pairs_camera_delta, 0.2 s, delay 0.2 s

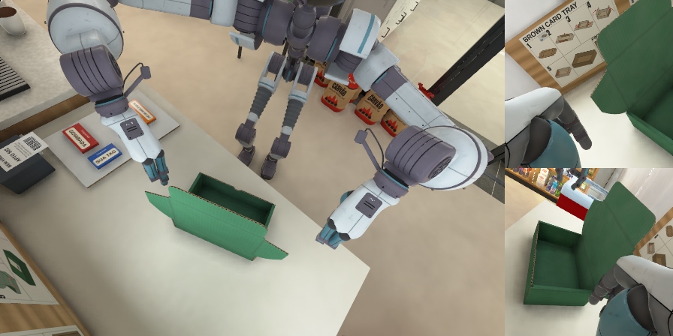R -262 -7 645, -16 50 85, 61 73 -31, 57, tips 21 7 155, 24 111 157, 7 58 119. L 180 145 586, -18 50 85, 60 -63 50, 19, tips 21 -31 153, 23 -86 155, 9 -54 93. Base. Camera 740, 16 -50 -85

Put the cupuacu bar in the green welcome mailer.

R: position x=+0 y=+0 z=+0 grip=+62 thumb thumb_x=+0 thumb_y=-20 thumb_z=-3 index index_x=+6 index_y=+19 index_z=-3 middle middle_x=-2 middle_y=+71 middle_z=+35 | L: position x=+0 y=+0 z=+0 thumb thumb_x=+0 thumb_y=+0 thumb_z=+0 index index_x=+0 index_y=+0 index_z=+0 middle middle_x=+0 middle_y=+0 middle_z=-1 | base forward=+0 left=+0 turn_left=+0.0
